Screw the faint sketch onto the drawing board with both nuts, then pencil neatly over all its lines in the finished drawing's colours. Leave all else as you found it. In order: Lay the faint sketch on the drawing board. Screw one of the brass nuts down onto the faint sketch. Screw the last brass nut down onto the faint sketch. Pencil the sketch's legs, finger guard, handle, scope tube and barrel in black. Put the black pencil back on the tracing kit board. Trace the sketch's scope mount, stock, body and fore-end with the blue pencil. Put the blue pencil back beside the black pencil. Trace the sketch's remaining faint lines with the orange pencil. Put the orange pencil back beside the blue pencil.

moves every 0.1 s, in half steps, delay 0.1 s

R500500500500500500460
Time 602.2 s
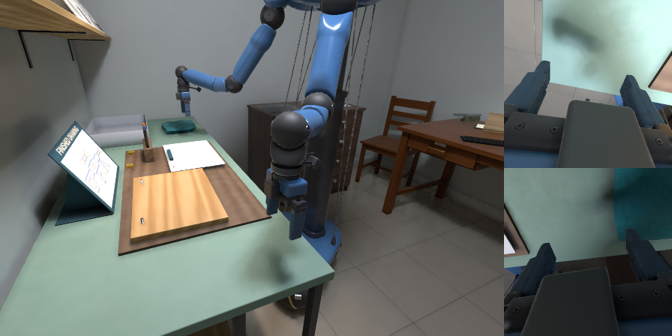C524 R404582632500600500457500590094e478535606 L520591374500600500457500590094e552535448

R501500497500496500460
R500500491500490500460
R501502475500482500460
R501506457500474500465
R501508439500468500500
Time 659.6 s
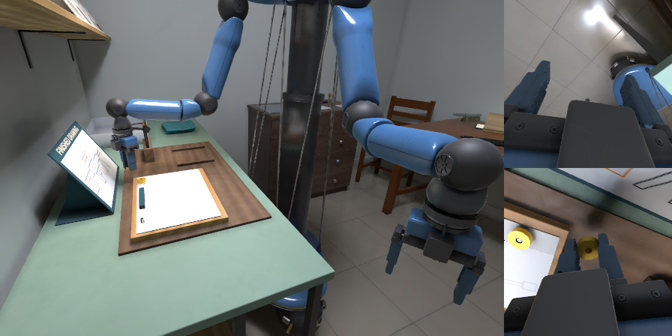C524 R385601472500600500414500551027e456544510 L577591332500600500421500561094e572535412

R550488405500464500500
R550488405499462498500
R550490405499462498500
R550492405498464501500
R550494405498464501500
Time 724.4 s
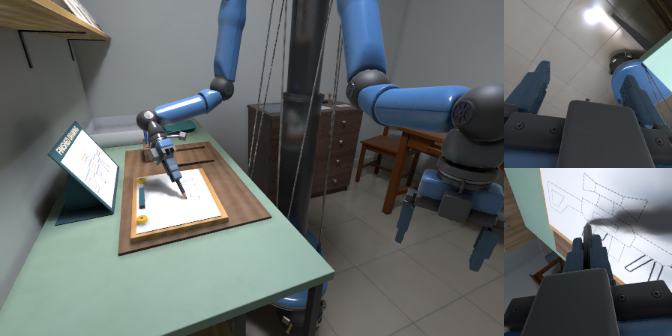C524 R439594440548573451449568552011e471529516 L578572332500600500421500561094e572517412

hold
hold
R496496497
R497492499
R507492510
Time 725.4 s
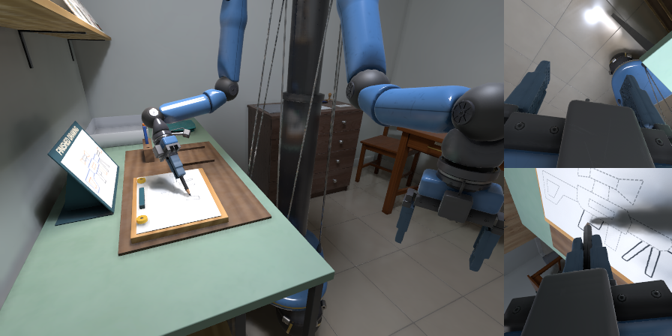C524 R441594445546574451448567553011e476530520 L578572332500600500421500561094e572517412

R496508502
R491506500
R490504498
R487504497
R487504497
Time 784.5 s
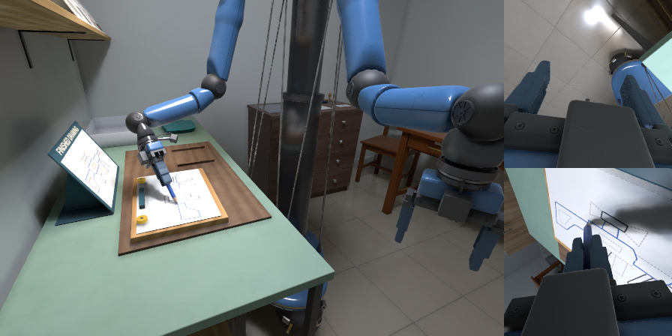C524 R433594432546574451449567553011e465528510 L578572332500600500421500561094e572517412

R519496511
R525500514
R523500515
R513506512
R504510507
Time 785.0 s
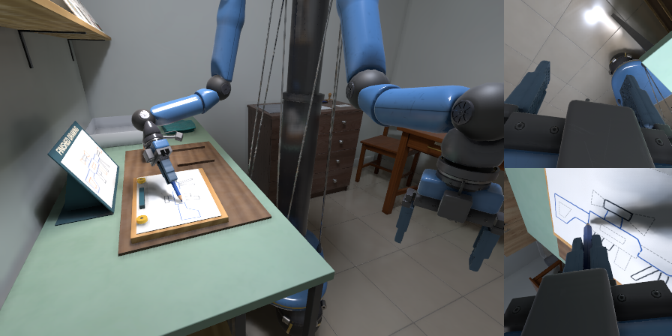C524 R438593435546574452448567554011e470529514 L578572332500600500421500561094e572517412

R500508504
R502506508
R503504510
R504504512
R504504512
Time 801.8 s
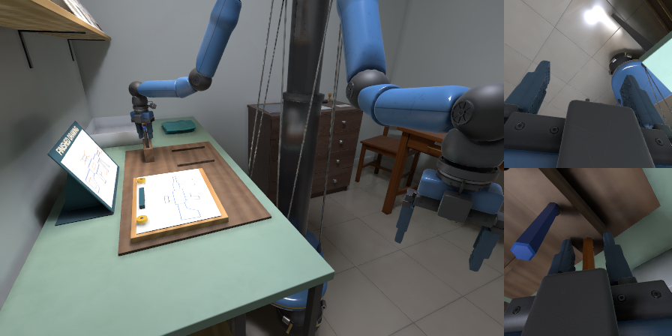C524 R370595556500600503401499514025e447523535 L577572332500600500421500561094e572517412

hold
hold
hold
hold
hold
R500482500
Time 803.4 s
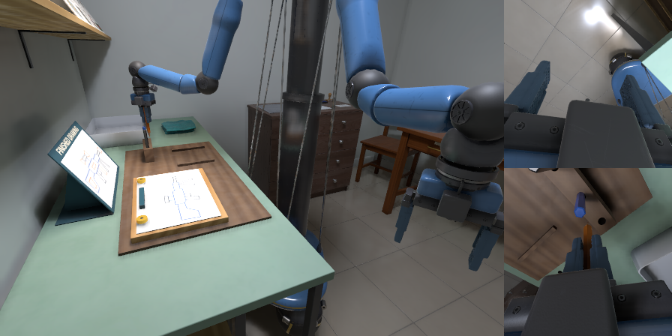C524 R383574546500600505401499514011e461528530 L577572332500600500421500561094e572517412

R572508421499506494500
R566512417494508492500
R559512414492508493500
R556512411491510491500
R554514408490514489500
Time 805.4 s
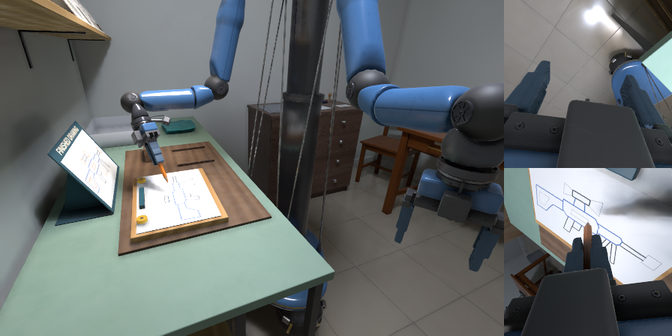C524 R422584449544578456442562553011e464528514 L577572332500600500421500561094e572517412

R498502483495506491500
R498502492
R499500498499502498500
R500500500
hold
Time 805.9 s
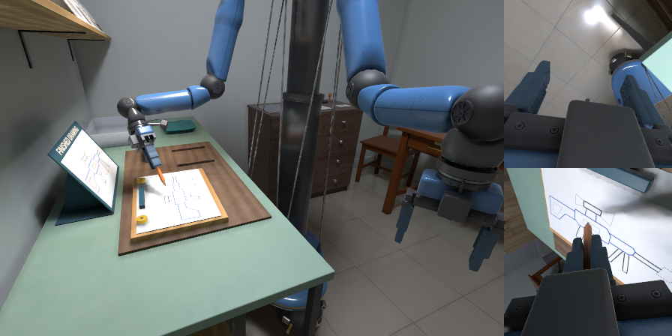C524 R421585445546574452448567553011e462528513 L577572332500600500421500561094e572517412

hold
hold
hold
R500516500
R500532500
R500538500
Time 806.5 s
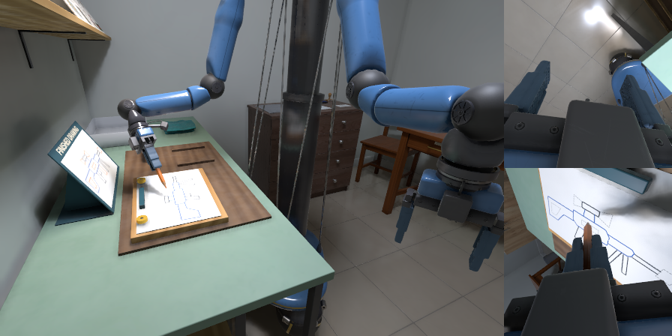C524 R422589445546574452448567553011e462527513 L578572332500600500421500561094e572517412

R501534502
R502524504
R500514504
R499506507
R500504509
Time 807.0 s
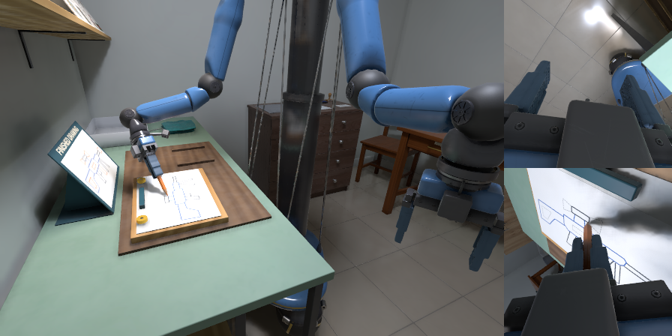C524 R422594446547573451449568552011e460527512 L578572332500600500421500561094e572517412

R501504511
R500504513
R500504513
R500504513
R500504513
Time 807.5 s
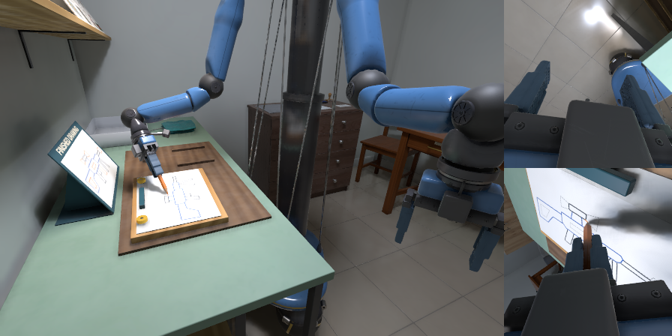C524 R421594448547573450449568552011e461527514 L578572332500600500421500561094e572517412

R500504513
R499504512
R501504511
R500504513
R500504513
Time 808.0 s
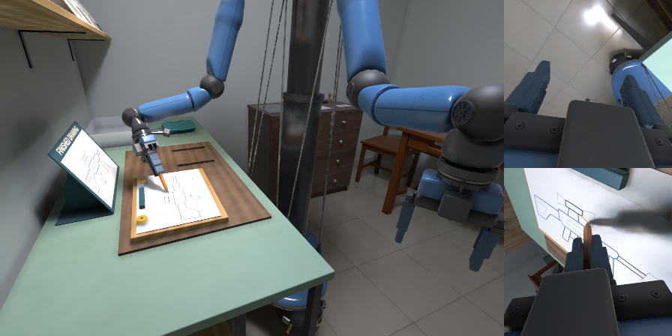C524 R421594451547573450449568552011e462528515 L578572332500600500421500561094e572517412

R500504513
R500504513
R501504511
R500504509
R496504505
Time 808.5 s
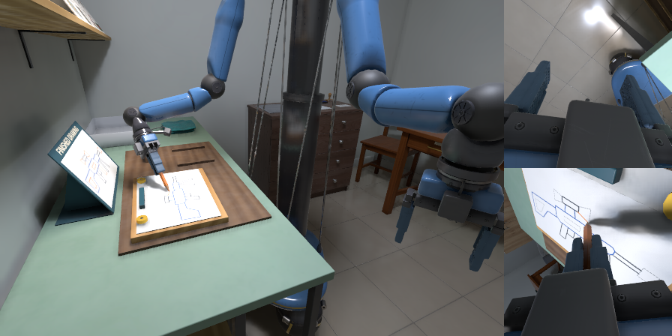C524 R421594453547573450449568552011e462528515 L578572332500600500421500561094e572517412

R490504498
R487504496
R487504496
R488504495
R488504495
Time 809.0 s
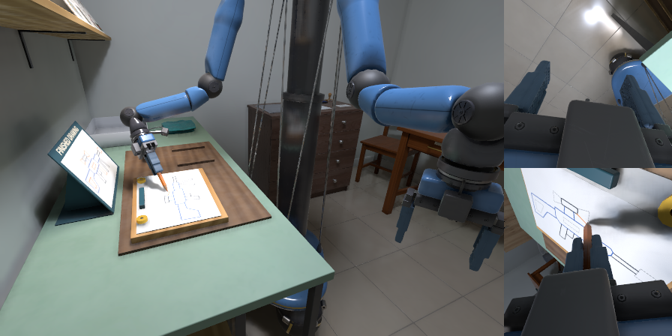C524 R419594452548573451449568552011e459527514 L578572332500600500421500561094e572517412

R487504496
R487504496
R487504496
R488504495
R487504496
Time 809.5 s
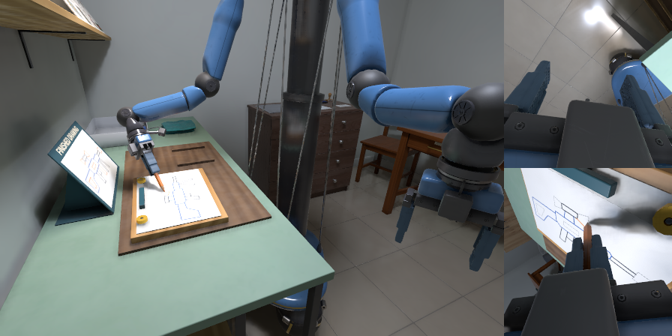C524 R417594451548573451449568552011e457526513 L578572332500600500421500561094e572517412

R487504496
R488504495
R491504496
R497504495
R504504494
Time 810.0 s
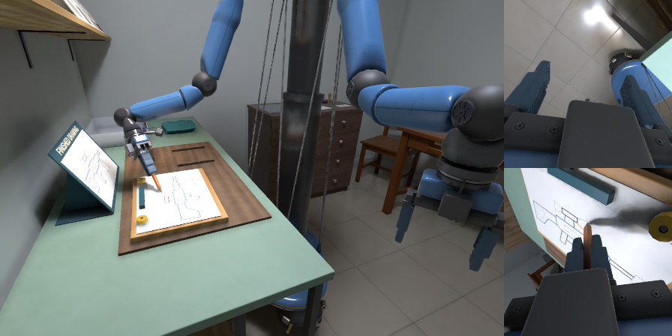C524 R415594450548573452449568553011e455525512 L578572332500600500421500561094e572517412

R506504490
R508504489
R508504489
R509504491
R509506491
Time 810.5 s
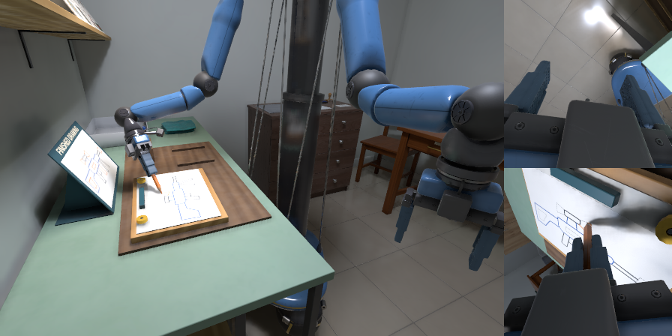C524 R416594448546574451448567553011e456526512 L577572332500600500421500561094e572517412

R509506491
R511504490
R511504490
R508506489
R508506489
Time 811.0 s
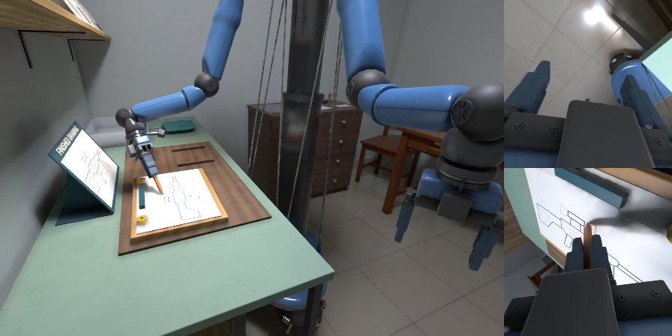C524 R418594446547574451448567553011e457526511 L578572332500600500421500561094e572517412

R509504491
R509504491
hold
hold
hold
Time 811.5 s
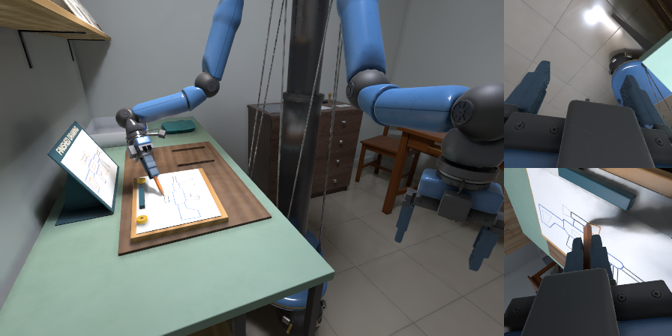C524 R419594445546574451448567553011e457526511 L578572332500600500421500561094e572517412

R503498496
R504492494
R504492487
R509496478
R512500467
R514500461
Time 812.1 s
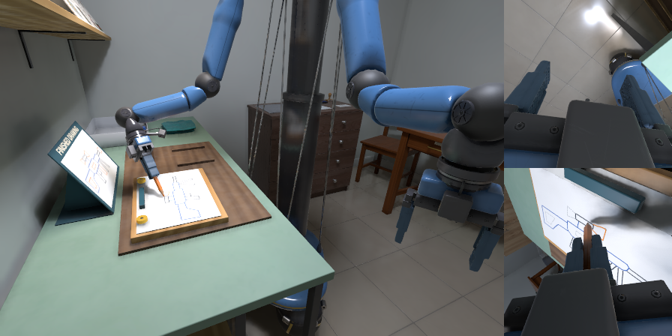C524 R420593441546574452448567553011e458526509 L578572332500600500421500561094e572517412

R512500467
R509500478
R506506490
R503510501
R500506500
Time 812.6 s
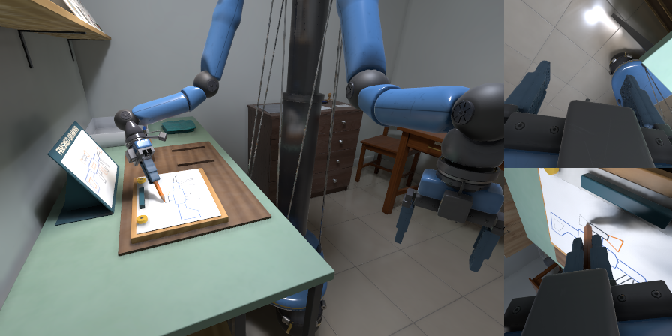C524 R423594434546574452448567553011e457525507 L577572332500600500421500561094e572517412

R500504496
R502504490
R503504487
R503504487
R502504490
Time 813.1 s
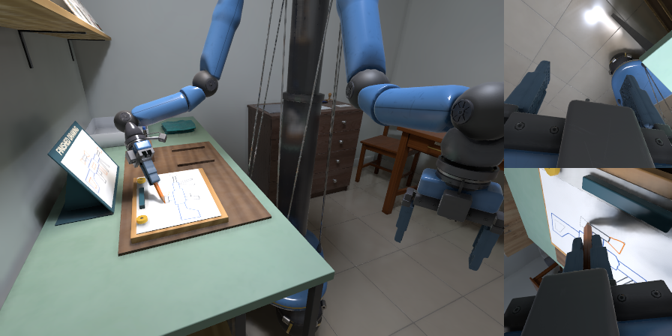C524 R423594433547574452448567553011e456524506 L578572332500600500421500561094e572517412

R502504490
R504504489
R504504489
R502504490
R502504490
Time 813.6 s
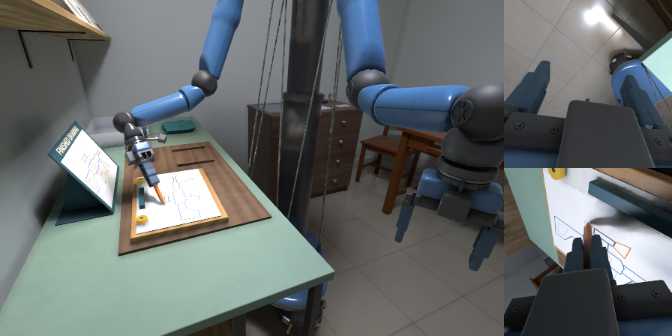C524 R424594430547574452448567553011e456524504 L578572332500600500421500561094e572517412

R503504492
R505504497
R509504504
R512504505
R513504507
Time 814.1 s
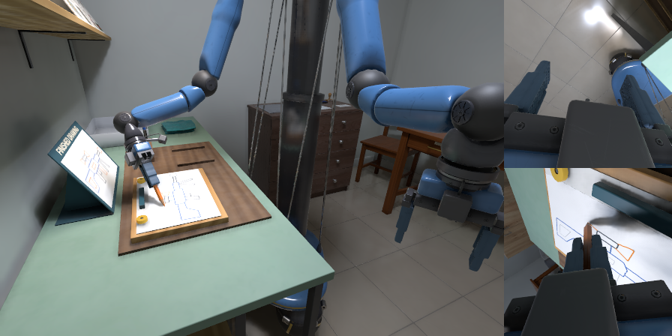C524 R424594429546574451448567553011e457525505 L577572332500600500421500561094e572517412

R513504507
R513504507
R512504505
R512504505
R513504507
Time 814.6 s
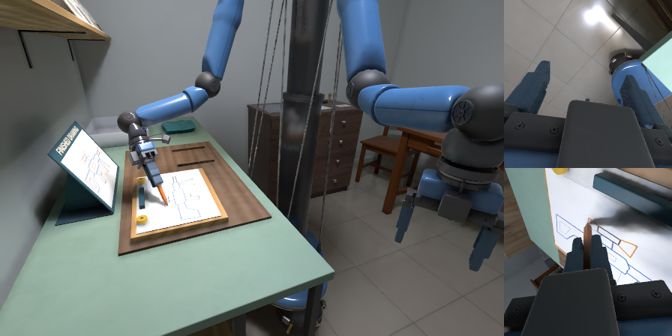C524 R427594430546574451448567553011e460526506 L578572332500600500421500561094e572517412

R513504507
R512504505
R509504504
R502504508
R496504509
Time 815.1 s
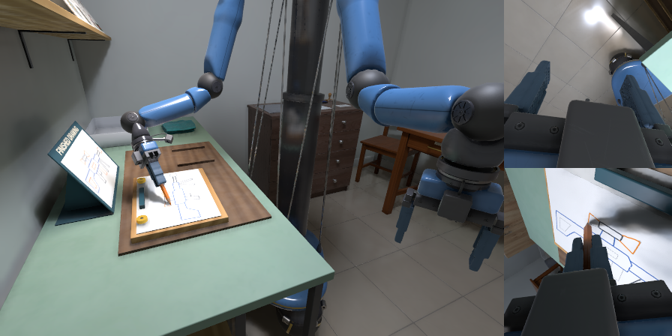C524 R429594431546574451448567553011e461526508 L578572332500600500421500561094e572517412

R494504510
R492504511
R492504511
R492504511
R495504512
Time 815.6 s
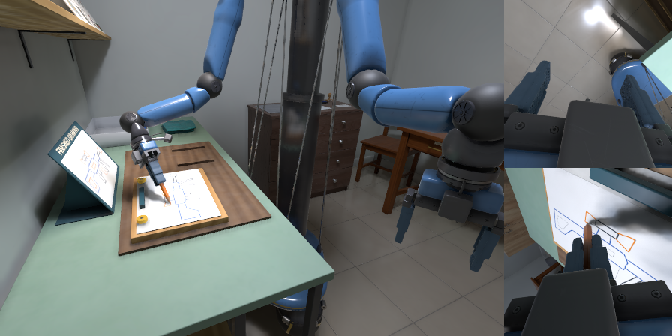C524 R427594433547573451449568552011e460526508 L578572332500600500421500561094e572517412

R495504512
R494504510
R492504511
R492504511
R494504510
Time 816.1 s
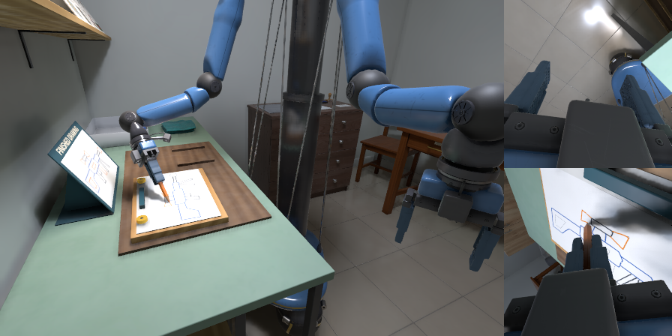C524 R426594435547573451449568552011e460526508 L578572332500600500421500561094e572517412

hold
hold
hold
R499496503
R502492499
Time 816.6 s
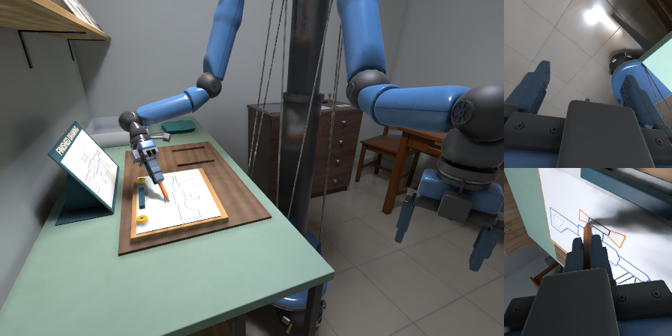C524 R425594436546574451449567553011e460526509 L578572332500600500421500561094e572517412

R515492486
R531496473
R549500459
R561500451
R553500458
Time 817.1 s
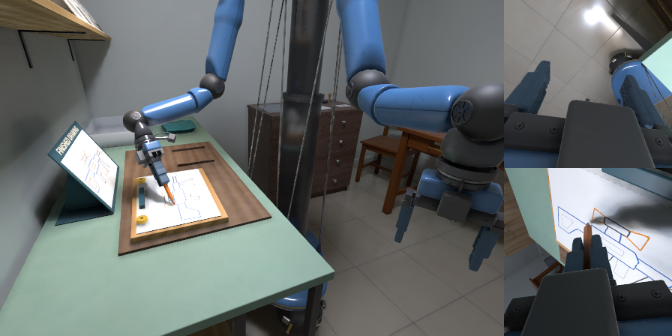C524 R435593427546575452448567553011e464527508 L577572332500600500421500561094e572517412

R537500472
R519504488
R504510500
R501508502
R505504502
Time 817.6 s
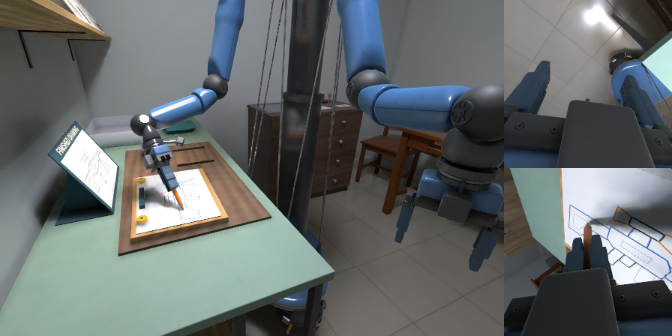C524 R440594423547574451449568553011e466527507 L577572332500600500421500561094e572517412

R511504499
R513504500
R513504500
R513504500
R513504498
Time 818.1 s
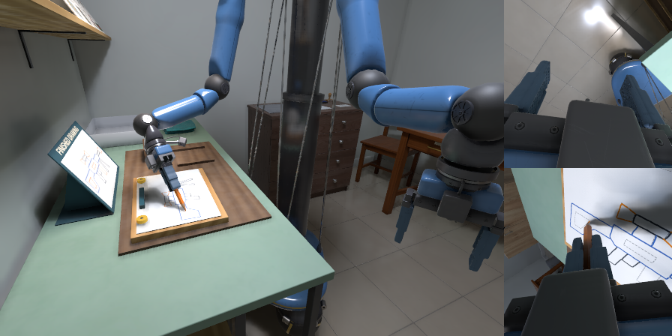C524 R443594423546574451448567553011e468528508 L577572332500600500421500561094e572517412

R513504500
R512504501
R512504501
R513504500
R513504500
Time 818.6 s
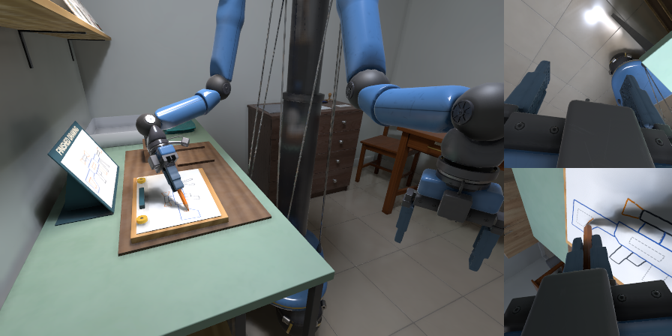C524 R445594423546574451448567553011e469528509 L577572332500600500421500561094e572517412

R513504498
R513504498
R513504500
R512504501
R512504501
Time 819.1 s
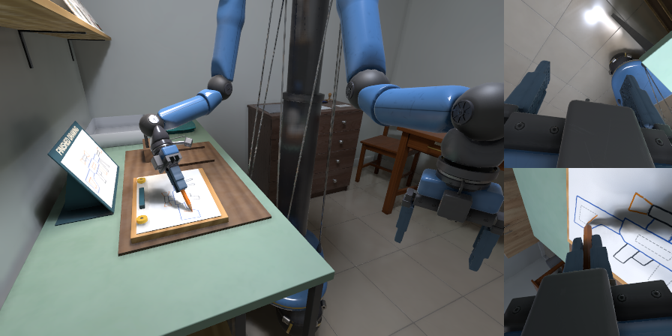C524 R448594422546574451448567553011e470528510 L577572332500600500421500561094e572517412

R511504499
R507504496
R504504494
R504504491
R504504489
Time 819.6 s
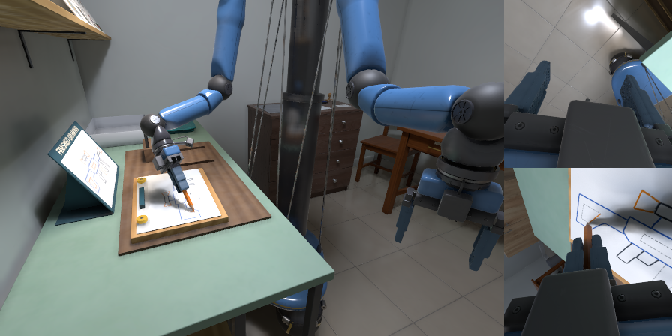C524 R449594421547574451448567553011e470528509 L578572332500600500421500561094e572517412

R504504489
R504504489
R504504489
R504504489
R504504491
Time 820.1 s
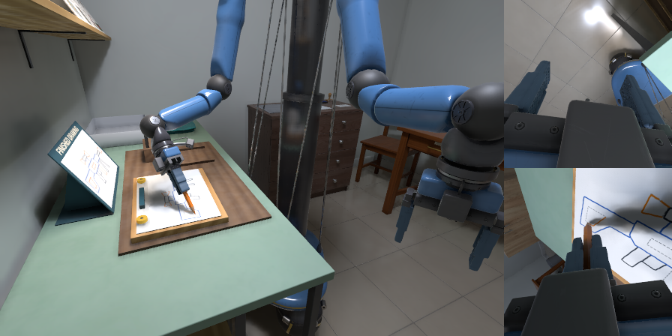C524 R450594418547574452448567553011e469528507 L578572332500600500421500561094e572517412

R503504492
R495504496
R489504496
R487504496
R487504497
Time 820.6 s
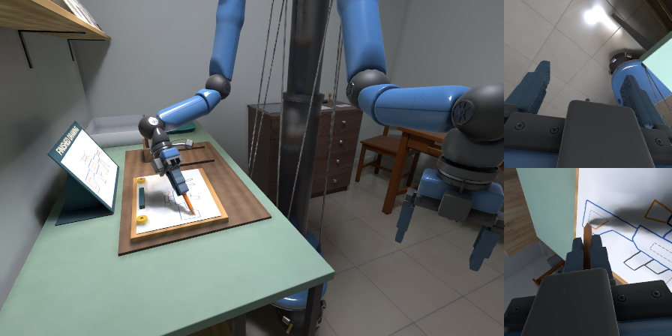C524 R449594417547574452449568553011e468527506 L578572332500600500421500561094e572517412

R486504498
R486504498
R487504497
R487504497
R485504497
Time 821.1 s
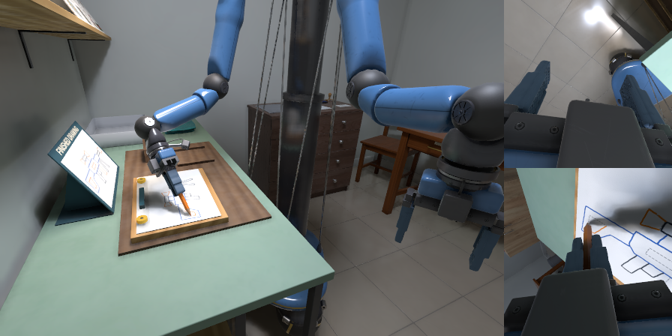C524 R447594416548573451449568552011e466527504 L578572332500600500421500561094e572517412

R485504497
R485504497
R487504497
R487504497
R488504499
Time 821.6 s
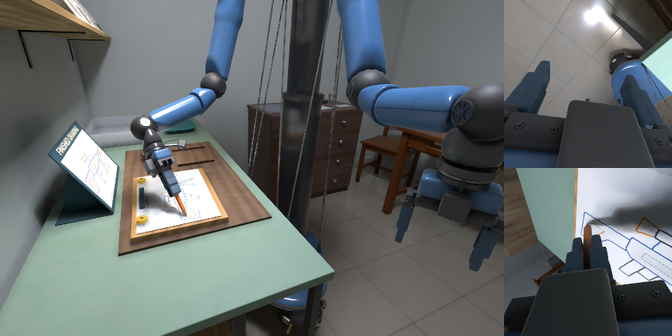C524 R444594415548573451449568553011e464526502 L578572332500600500421500561094e572517412

R491504505
R496504509
R496504513
R496504513
R496504513
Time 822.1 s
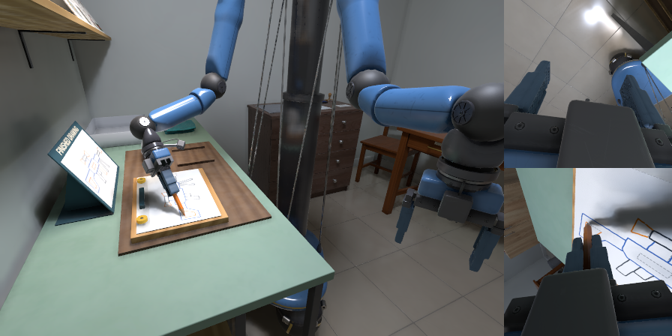C524 R443594417547573451449568552011e465526504 L578572332500600500421500561094e572517412

R496504513
R496504513
R497504513
R497504513
R496504513
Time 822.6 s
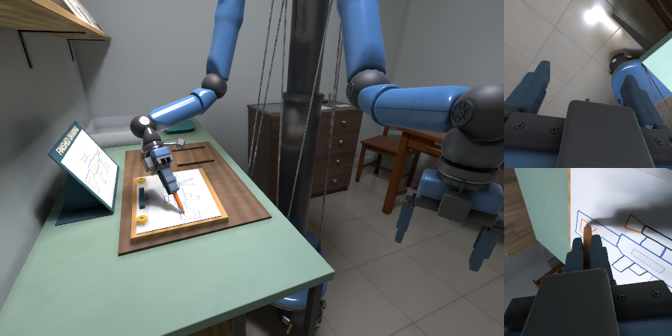C524 R442594419547573450449568553011e465527505 L578572332500600500421500561094e572517412

R496504513
R495504512
R495504512
R496504513
R496504513
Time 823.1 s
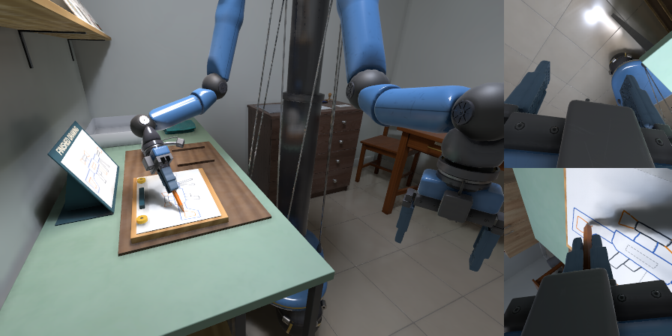C524 R441594422547573451449568553011e466527506 L578572332500600500421500561094e572517412

R497504513
R496504511
R496504511
hold
hold
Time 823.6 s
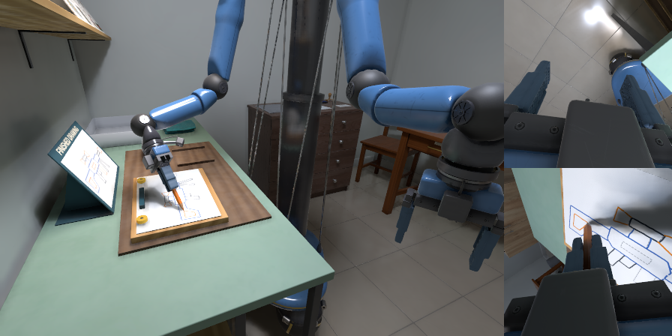C524 R440594423547573451449568552011e466527507 L578572332500600500421500561094e572517412

hold
R499496503
R497492504
R491492513
R484496531
R474500551
